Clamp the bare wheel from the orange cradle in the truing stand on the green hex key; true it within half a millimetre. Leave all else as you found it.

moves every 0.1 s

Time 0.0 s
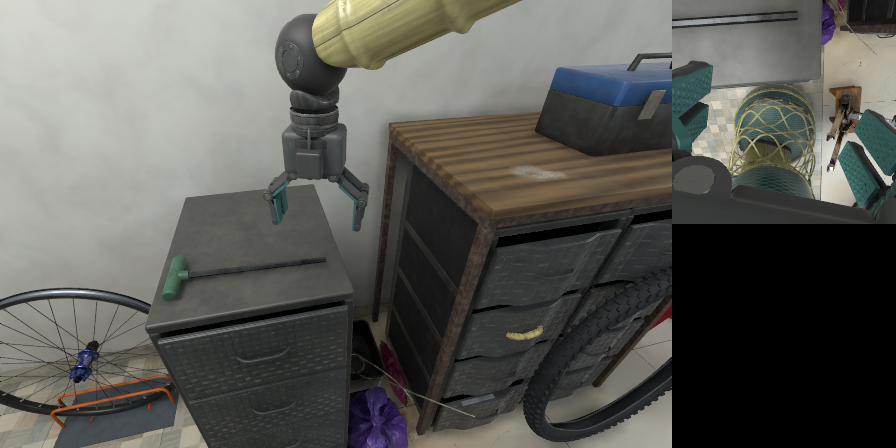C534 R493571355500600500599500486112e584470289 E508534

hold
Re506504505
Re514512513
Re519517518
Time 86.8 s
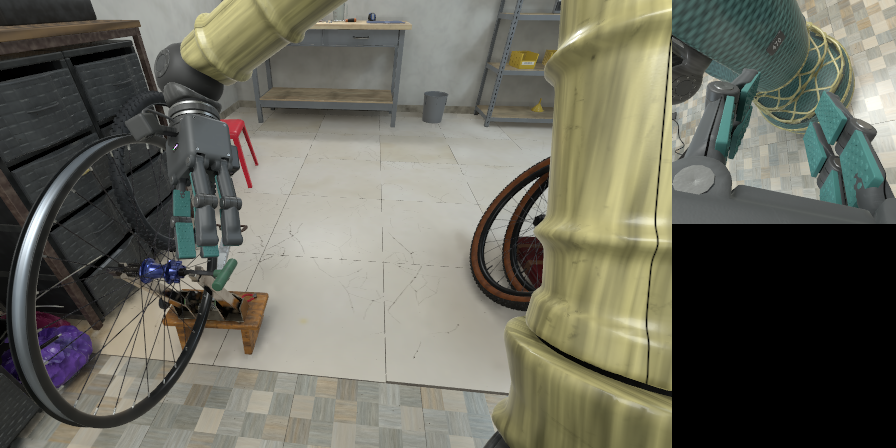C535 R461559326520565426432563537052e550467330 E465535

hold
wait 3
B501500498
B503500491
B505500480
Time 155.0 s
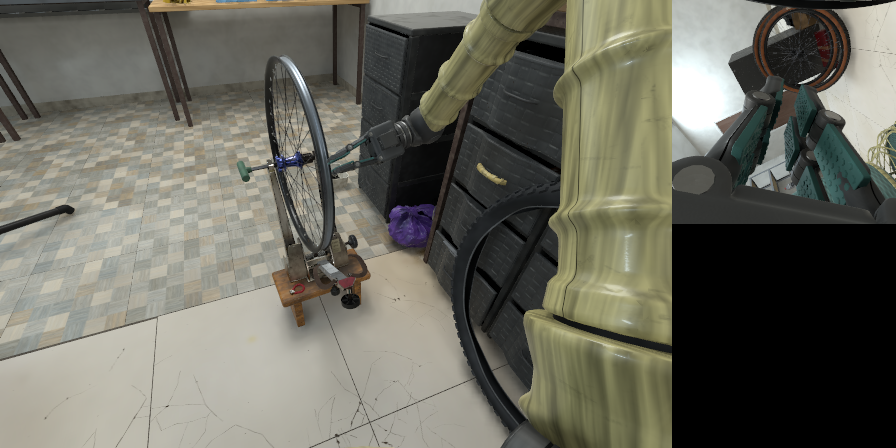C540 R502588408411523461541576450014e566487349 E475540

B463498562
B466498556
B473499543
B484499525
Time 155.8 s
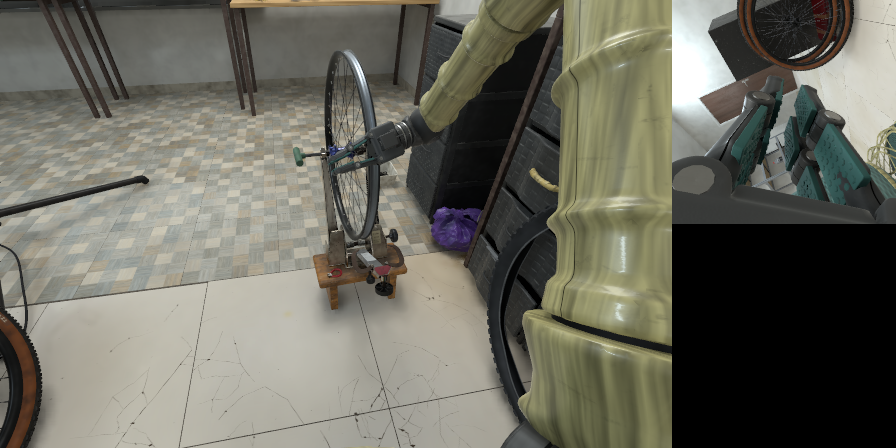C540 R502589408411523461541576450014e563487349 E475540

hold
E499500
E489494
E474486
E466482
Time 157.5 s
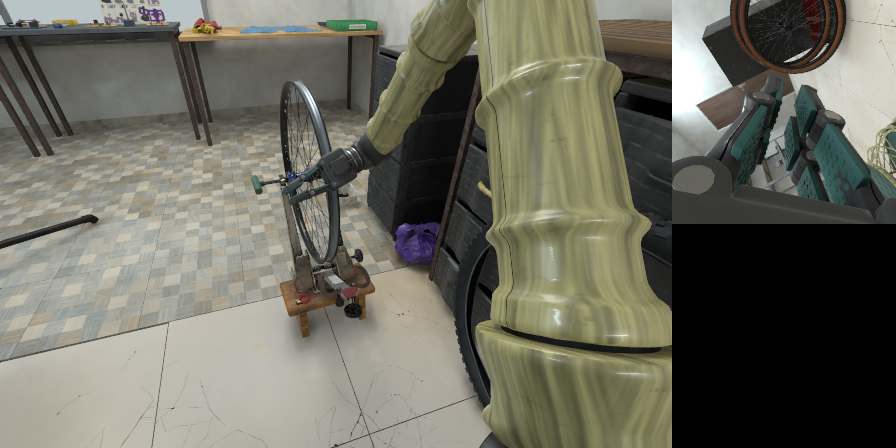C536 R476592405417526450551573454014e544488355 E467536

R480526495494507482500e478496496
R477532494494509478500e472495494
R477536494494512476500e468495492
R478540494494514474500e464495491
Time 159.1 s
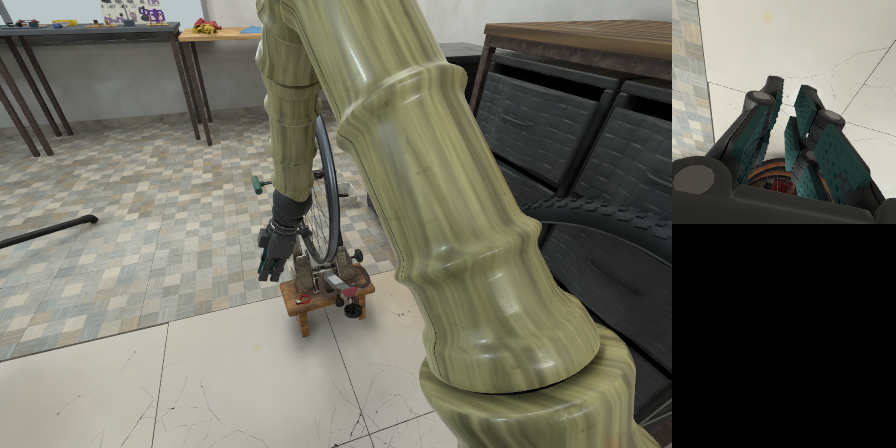C536 R458646398467595498525507403014e494487341 E467536

hold
hold
hold
R502513508500497498535
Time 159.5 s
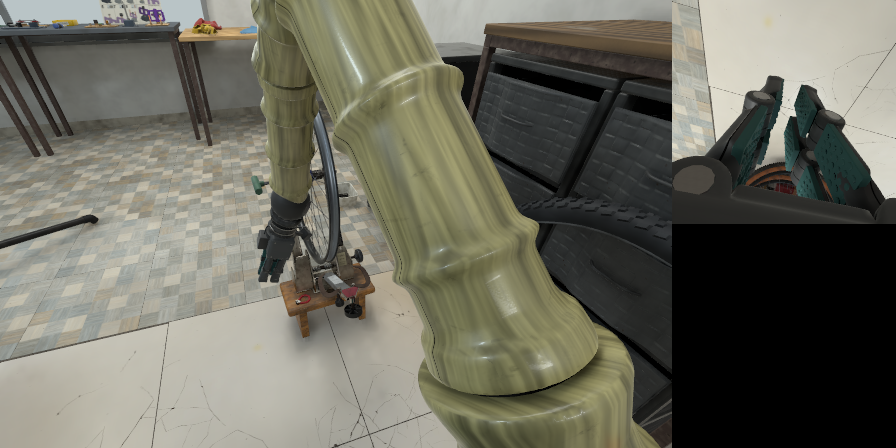C536 R458647398469595499524507403014e493488340 E467536

R504527517501495496500
R505538523501493495500
R506540525502492494500
R507543527502492494500
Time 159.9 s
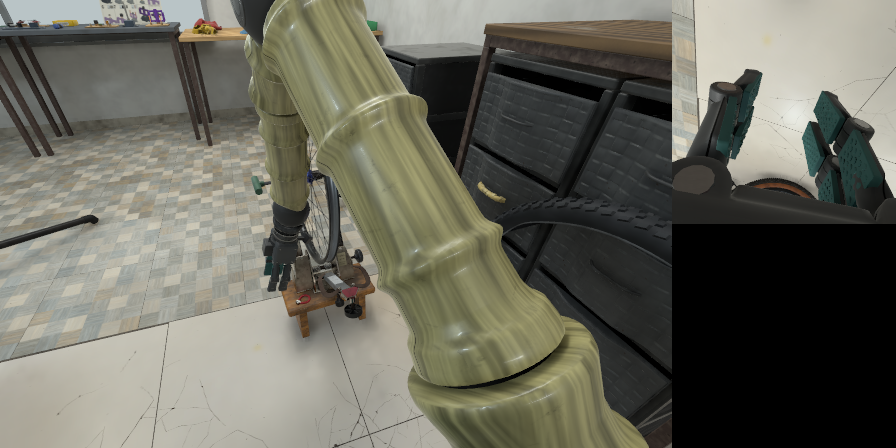C536 R460661407476597497534506406049e486500349 E467536

R507544527502492494500
R507543527503491493500
R507544527503491493500
R506544528502491493500
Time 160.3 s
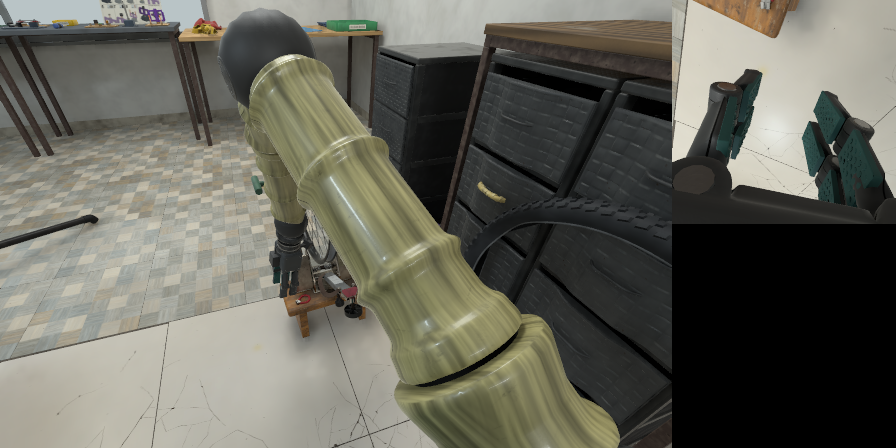C536 R463680418486599497547504412049e478519358 E467536

R507544528502492493500e480550513
R506543527503492494500e483548511
R507541526503492494500
R506537523502492494500
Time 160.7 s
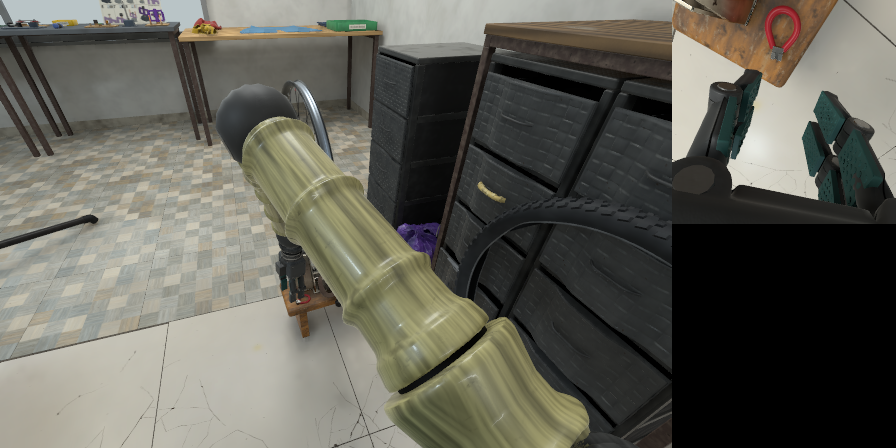C536 R466698430495600498558501418049e471541363 E467536

R504530519502494495500
R503517511
R501505504
hold
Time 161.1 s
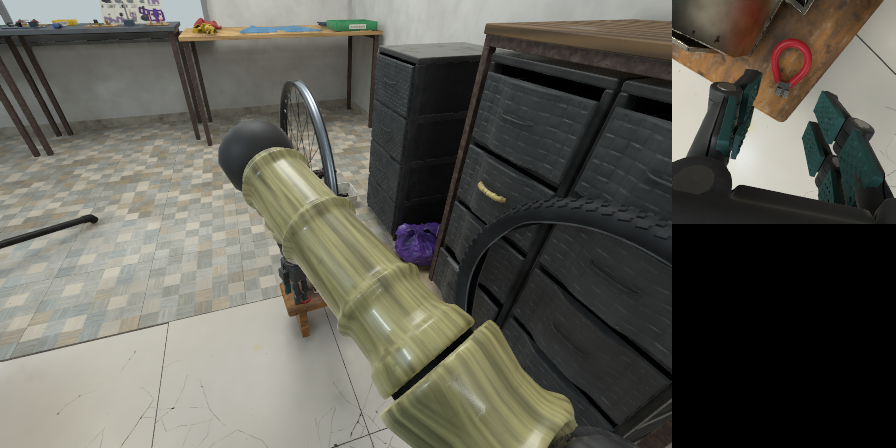C536 R467707435500600499562499422049e469551365 E467536

hold
R505503503501504500497
R510506507501508500500
R512509509500511500500
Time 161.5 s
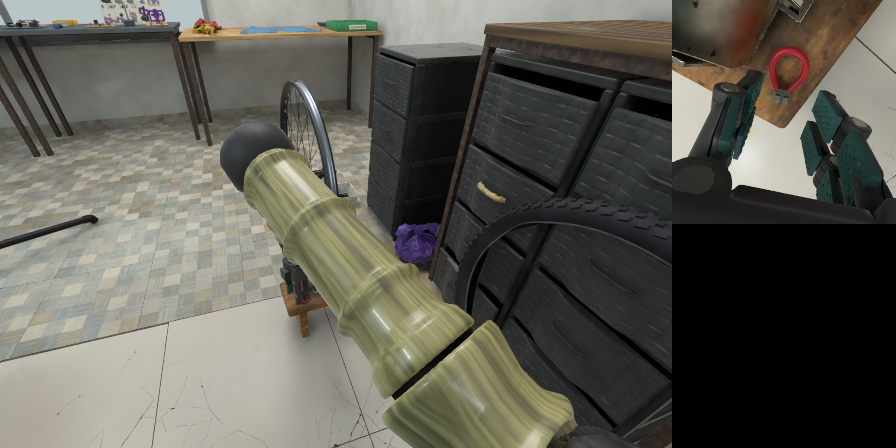C536 R468708436500600500559500419046e470553366 E467536

R512509510500512500500
R511511508500510500500
R508513506501507500500
R504512503501504500500
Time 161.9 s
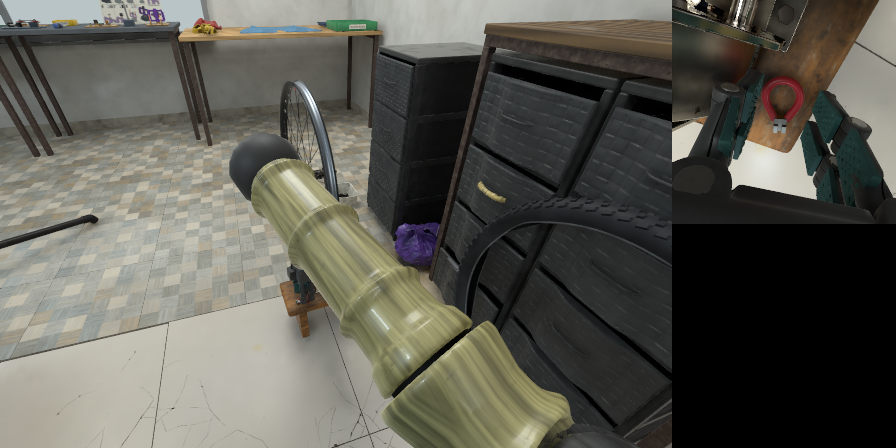C536 R473713440500600500545500411046e471558368 E467536

R502512501
R500510500
R500507500
R500504500
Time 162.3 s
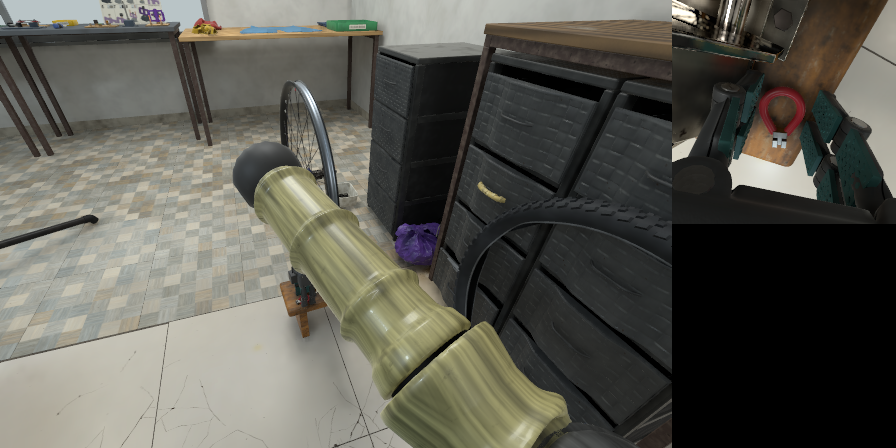C536 R474717441500600501544501410046e472562369 E467536

hold
hold
hold
R500503499499500500485
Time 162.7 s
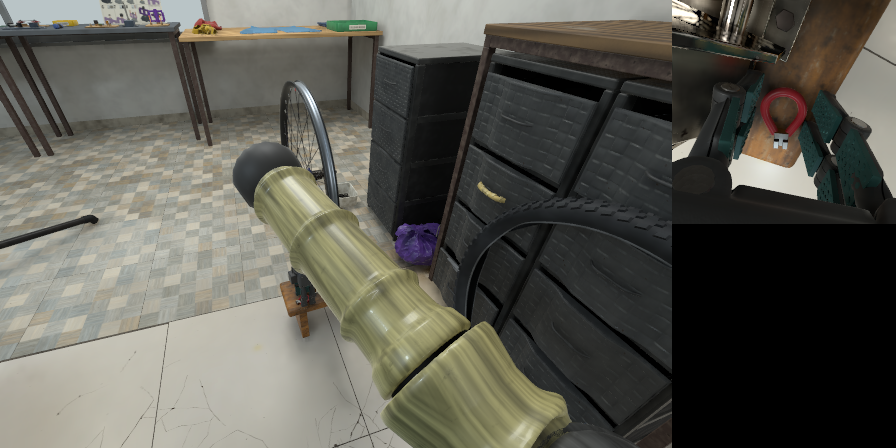C536 R474717441500600502544502410046e472562369 E467536

hold
hold
R501503498
hold
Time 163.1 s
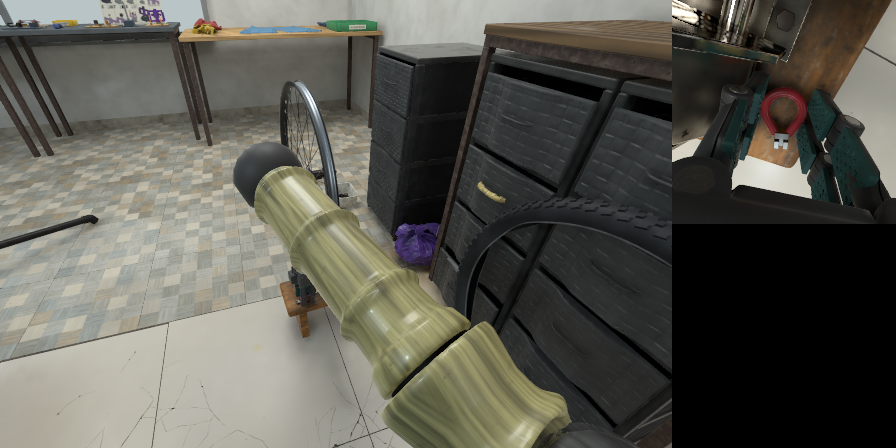C536 R474717441500600502544502410037e472562369 E467536

R501503498499500500493
R501503498499500500504
hold
hold
R500503499499500499500
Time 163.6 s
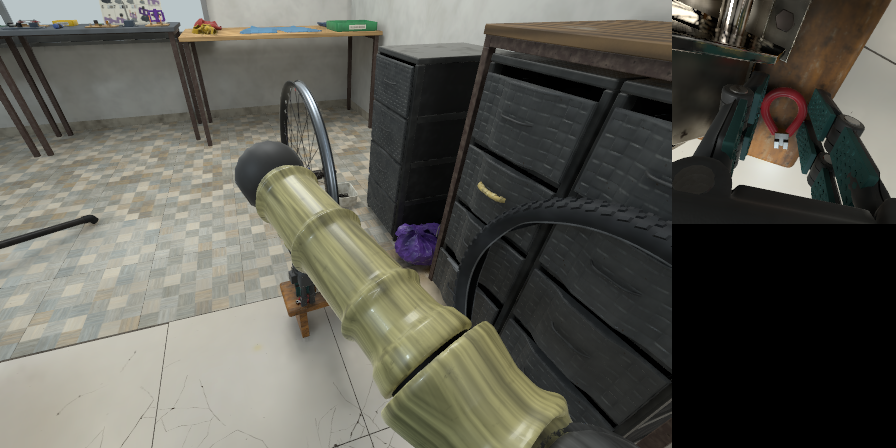C536 R474717441499600502544502410037e472561370 E467536

hold
hold
R498501495499495500500
R496499491499490500500
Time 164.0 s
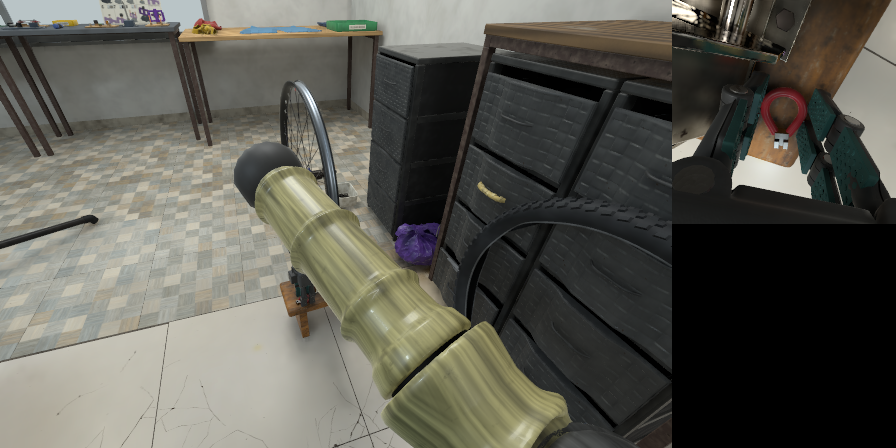C536 R474717441500600501545501410037e472561369 E467536

R496498492500486499500
R497498496500484499500
R497500496500483500504
R497502496499482500500
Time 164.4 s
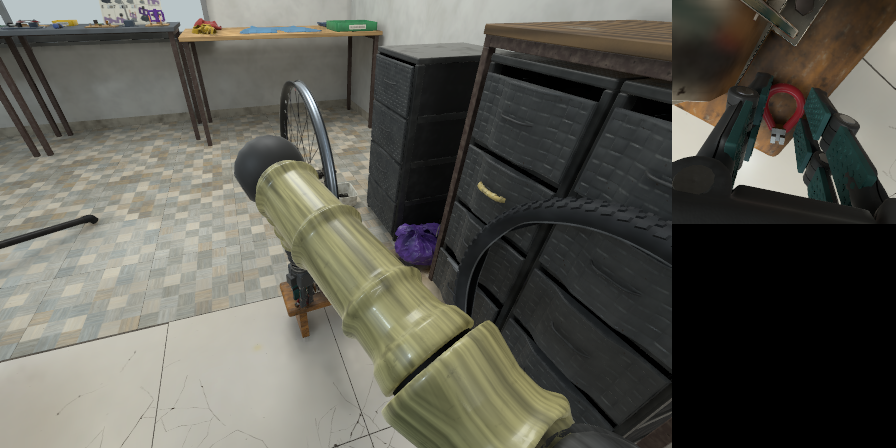C536 R472716438500600501565501424031e473558369 E467536

R499502497499486500500
R499502498500493500500
R500502499
R500502499
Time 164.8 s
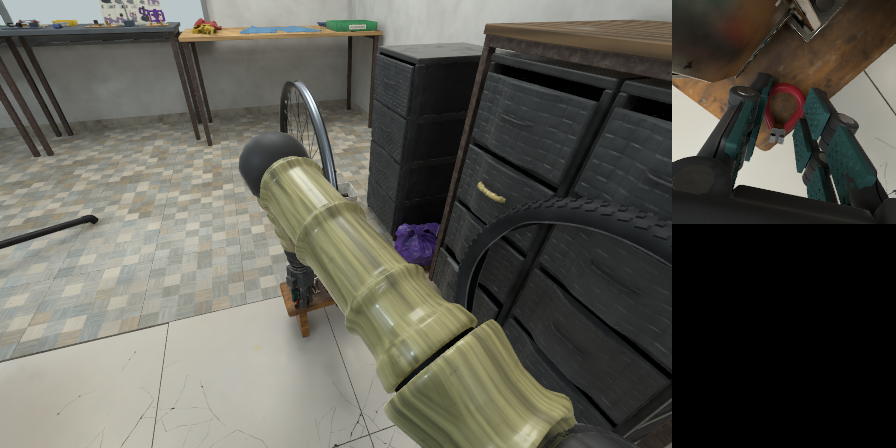C536 R472716437500600501574501433030e475558370 E467536

hold
R500500500
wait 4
R500500500500500500518
hold
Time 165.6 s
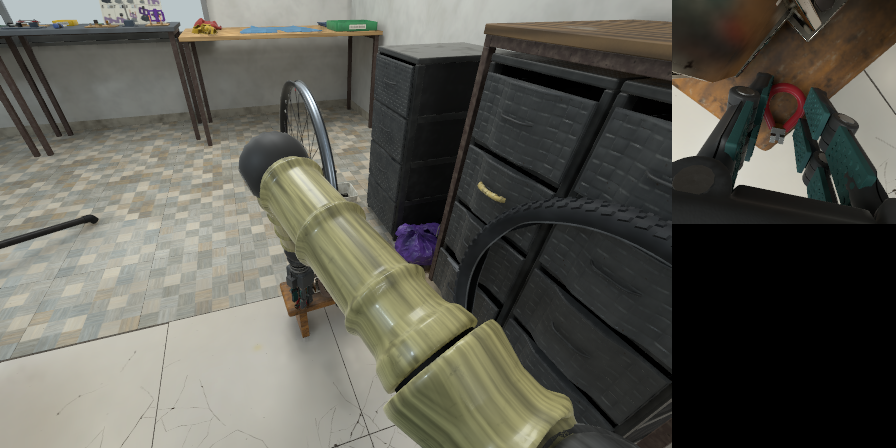C536 R471716437500600501574500433035e474558370 E467536

hold
hold
R500500500500501500500
R500500501500504500500
